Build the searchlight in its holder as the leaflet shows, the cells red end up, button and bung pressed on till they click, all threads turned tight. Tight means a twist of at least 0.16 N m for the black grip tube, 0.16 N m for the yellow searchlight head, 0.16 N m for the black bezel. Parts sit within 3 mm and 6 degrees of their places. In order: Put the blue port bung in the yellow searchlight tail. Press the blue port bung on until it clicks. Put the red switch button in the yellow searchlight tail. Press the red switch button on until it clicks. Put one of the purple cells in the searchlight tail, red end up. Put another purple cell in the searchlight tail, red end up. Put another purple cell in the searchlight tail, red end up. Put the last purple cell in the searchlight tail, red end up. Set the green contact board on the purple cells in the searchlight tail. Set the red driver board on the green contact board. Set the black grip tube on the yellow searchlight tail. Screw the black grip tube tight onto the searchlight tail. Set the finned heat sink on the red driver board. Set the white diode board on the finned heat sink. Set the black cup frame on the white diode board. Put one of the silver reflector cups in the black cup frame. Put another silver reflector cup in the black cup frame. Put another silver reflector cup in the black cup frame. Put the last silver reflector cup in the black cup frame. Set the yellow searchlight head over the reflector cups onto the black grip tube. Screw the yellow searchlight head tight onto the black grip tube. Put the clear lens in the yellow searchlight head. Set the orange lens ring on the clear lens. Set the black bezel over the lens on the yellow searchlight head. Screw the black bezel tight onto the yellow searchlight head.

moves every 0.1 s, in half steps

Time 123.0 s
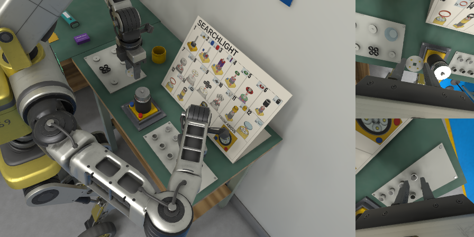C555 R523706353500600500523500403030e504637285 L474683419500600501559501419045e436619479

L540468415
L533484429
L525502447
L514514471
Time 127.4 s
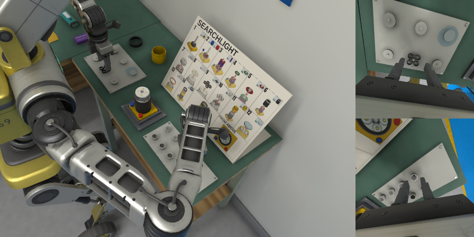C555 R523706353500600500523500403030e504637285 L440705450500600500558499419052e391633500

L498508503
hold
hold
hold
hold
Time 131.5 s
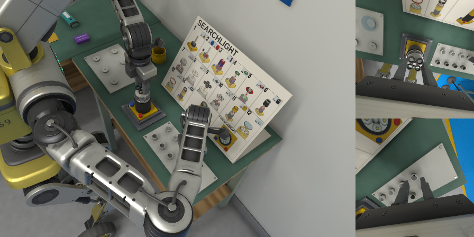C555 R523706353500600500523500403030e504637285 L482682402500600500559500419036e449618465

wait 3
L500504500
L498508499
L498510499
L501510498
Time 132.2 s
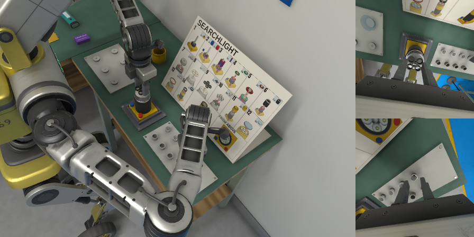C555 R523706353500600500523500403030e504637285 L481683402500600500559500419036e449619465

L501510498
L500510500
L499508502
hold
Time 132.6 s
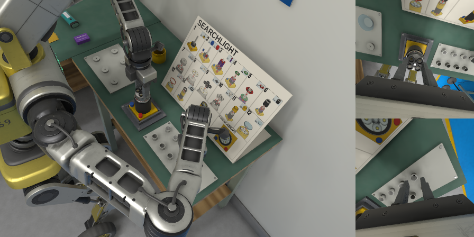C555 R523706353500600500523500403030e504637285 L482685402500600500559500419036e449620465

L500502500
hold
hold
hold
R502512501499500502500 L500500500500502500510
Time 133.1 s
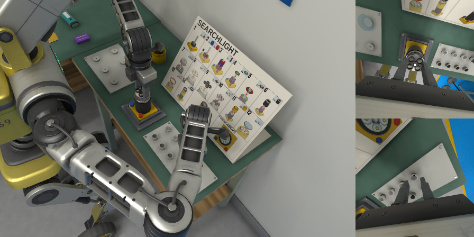C555 R523706353500600500523500403030e504637285 L482685402500600500559500419036e449620465

R502524501
R502524501
R500518500
R500510500
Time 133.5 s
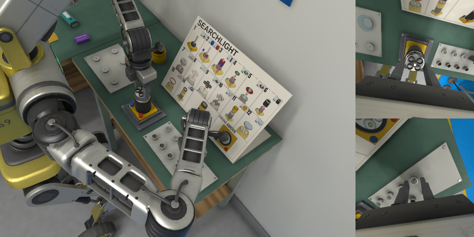C555 R523711353499600500523500403030e505638286 L482685402500600500558500419046e449620465

R500504500
hold
R500500500500500500484
R500500500
hold
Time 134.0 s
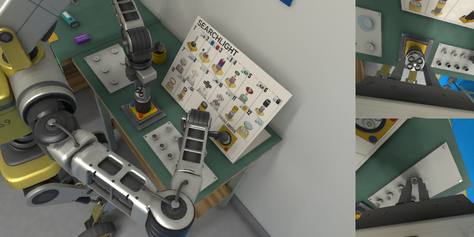C555 R523711353499600500523500403017e505639286 L482685402500600500558500419046e449620465

hold
L500498500
L501486503
L502476508
L506480535500496500500
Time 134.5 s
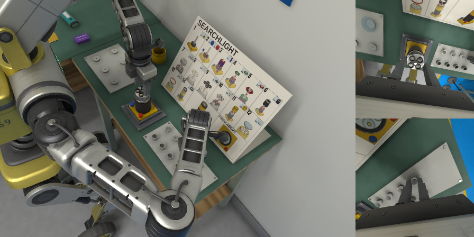C555 R523711353499600500523500403017e505639286 L482682403500600500559500419046e449619466

L511492566498492499529
L515508588500490500500
R500498500 L516522598500488500500
R500488500 L517526601500488500500
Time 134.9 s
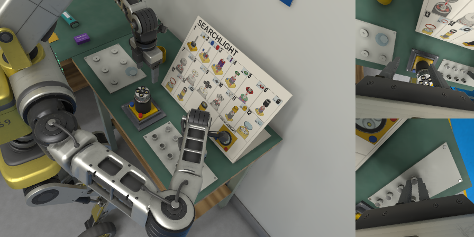C555 R523710353499600500523500403017e505639286 L485685423500600499565499424075e440621476

R498474503 L516526603500488500500
R484458516500496500500 L514528602502488501500e458514538
R466448532500490500500 L517528601502486501500
R449446550500486500500 L518526599500486500500
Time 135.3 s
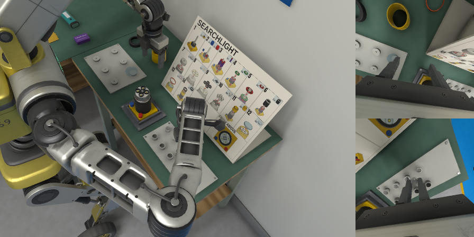C555 R518701358500600500528500404017e505636287 L489690445500600500572500431075e431625485

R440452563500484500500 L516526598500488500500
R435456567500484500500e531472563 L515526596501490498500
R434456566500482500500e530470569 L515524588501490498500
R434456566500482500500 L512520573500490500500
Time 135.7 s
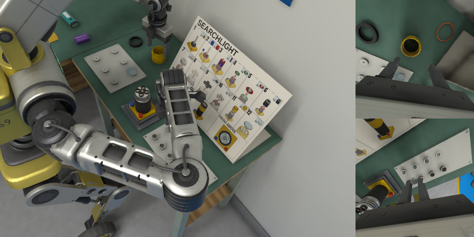C555 R504691373501600500540500409017e512631300 L492696465500600499578500437075e426629490

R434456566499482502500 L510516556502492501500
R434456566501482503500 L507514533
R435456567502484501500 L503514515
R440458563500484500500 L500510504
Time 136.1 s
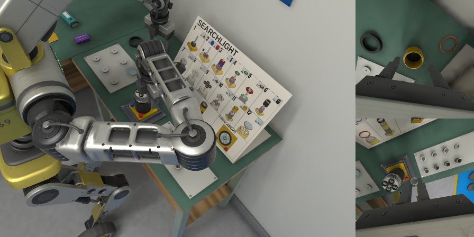C555 R489681388500600500552500415017e516625318 L493699472500600500579500439075e425632490

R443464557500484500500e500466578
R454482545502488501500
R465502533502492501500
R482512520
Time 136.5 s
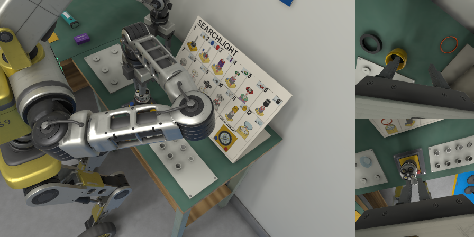C555 R481678396500600500559500419017e516621333 L493699472500600500579500439075e425632490

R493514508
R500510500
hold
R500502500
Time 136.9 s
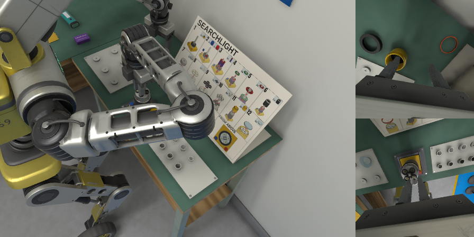C555 R480680397500600500559500419017e516622334 L493699472500600500579500439075e425632490

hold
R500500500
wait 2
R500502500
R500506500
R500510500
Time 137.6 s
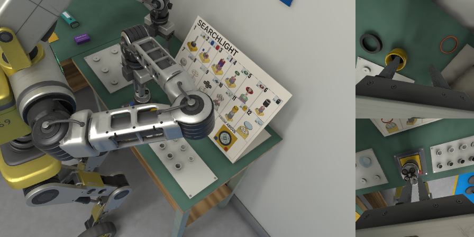C555 R480681397500600500559500419017e516622335 L493699472500600500579500439075e425632490

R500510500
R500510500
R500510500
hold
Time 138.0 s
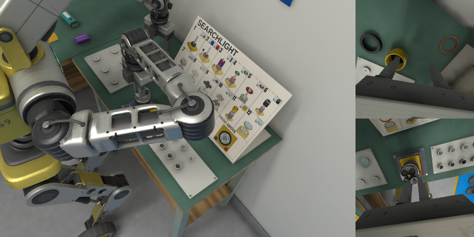C555 R480683397500600500559500419017e516623335 L493699472500600500579500439075e425632490

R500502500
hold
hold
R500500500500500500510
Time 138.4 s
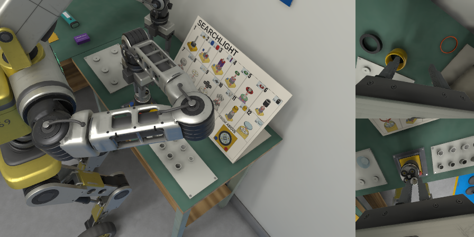C555 R480683397500600500559500419017e517623335 L493699472500600500579500439075e425632490

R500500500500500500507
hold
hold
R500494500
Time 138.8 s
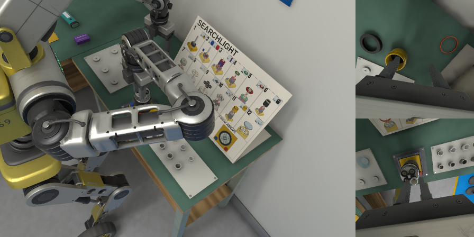C555 R480683397500600500559500419024e517623335 L493699472500600500579500439075e425632490

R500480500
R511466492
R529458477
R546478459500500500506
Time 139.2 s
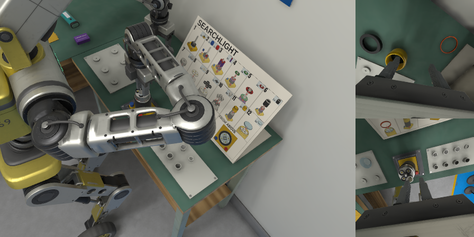C555 R483676395500600500559500419024e516621330 L493699472500600500579500439075e425632490

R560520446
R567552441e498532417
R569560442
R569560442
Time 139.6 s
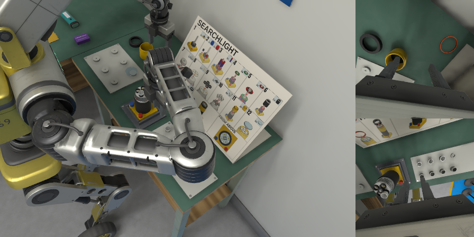C555 R499686381500600500559501419030e516627313 L493699472500600500579500439075e425631490

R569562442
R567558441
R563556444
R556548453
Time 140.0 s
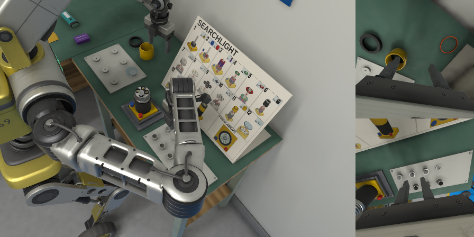C555 R511698370500600500559501419030e511635298 L493699472500600500579500439075e425632490

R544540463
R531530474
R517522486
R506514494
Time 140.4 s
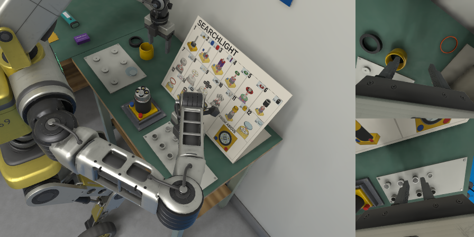C555 R518705364500600500559500419030e509638293 L493699472500600500579500439075e425632490

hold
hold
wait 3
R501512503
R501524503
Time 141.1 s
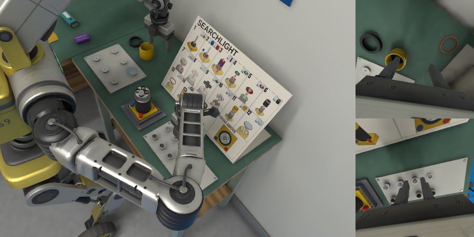C555 R519706364500600500559500419030e509638293 L493699472500600500579500439075e425632490

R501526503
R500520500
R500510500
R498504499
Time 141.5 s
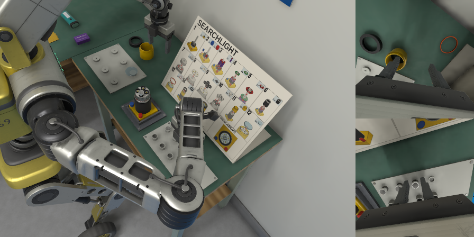C555 R519711364500600500559500419030e510640294 L493699472500600500579500439075e425632490

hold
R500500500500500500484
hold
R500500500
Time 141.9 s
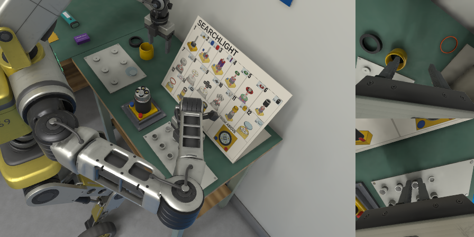C555 R519711364500600500559500419017e509640294 L493699472500600500579500439075e425632490

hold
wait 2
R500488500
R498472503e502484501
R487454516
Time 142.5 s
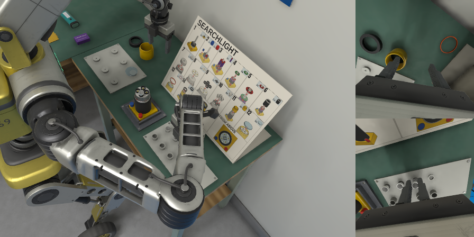C555 R518707364500600500559500419017e509638294 L493699472500600500579500439075e425631490

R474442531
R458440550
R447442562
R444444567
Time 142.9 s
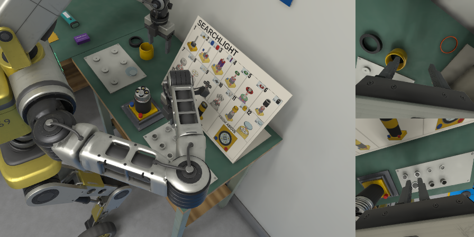C555 R509694376500600500559500419017e513634302 L493699472500600500579500439075e425631490

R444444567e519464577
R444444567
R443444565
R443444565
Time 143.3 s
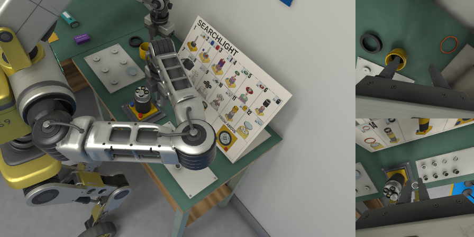C555 R498683389500600500559500419017e517626319 L493699472500600500579500439075e425632490

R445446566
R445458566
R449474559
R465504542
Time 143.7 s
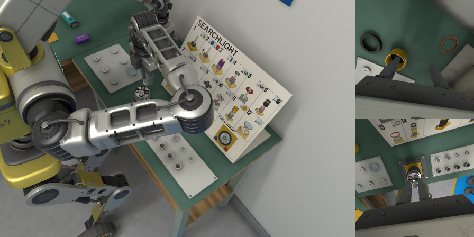C555 R486673403500600500559500419017e516620337 L493699472500600500579500439075e425632490

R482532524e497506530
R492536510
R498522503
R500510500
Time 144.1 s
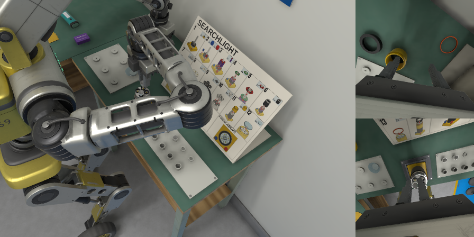C555 R483680406500600500559500419017e515622341 L493699472500600500579500439075e425632490

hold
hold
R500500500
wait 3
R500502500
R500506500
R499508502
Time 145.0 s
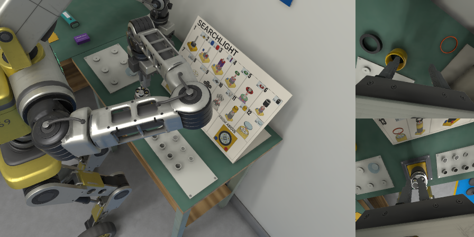C555 R484680406500600500559500419017e516622341 L493699472500600500579500439075e425632490

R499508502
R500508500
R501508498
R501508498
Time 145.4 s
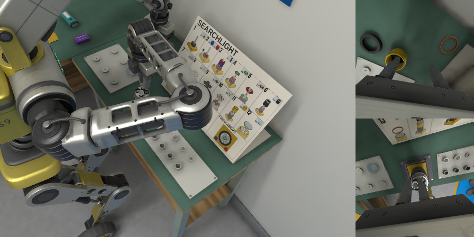C555 R483682406500600500559500419017e516623341 L493699472500600500579500439075e425632490

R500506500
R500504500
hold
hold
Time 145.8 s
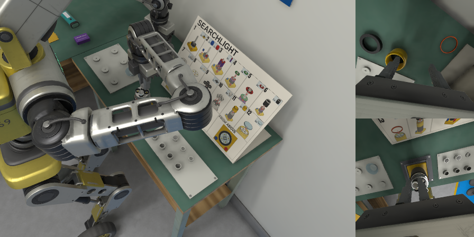C555 R483683406500600500559500419017e516624341 L493699472500600500579500439075e425632490

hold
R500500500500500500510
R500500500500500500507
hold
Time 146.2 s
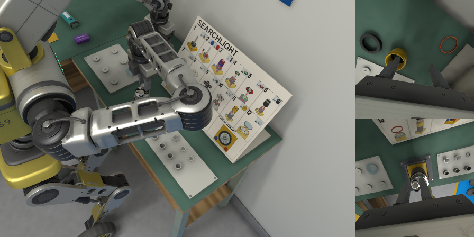C555 R483683406500600500559500419024e516624341 L493699472500600500579500439075e425632490

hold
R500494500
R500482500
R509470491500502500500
